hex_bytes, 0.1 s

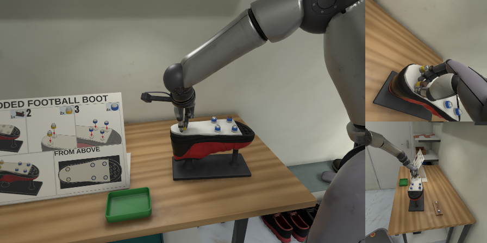R -1 326 591, 0 100 0, 22 0 98, 10, tips 14 27 105, 20 49 105, 5 50 105, -8 35 48. Base. Camera 510, 0 47 89, 100 0 0

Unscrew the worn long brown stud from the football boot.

8008008008007FE582FFF800800800800800800800800800800800800800800800
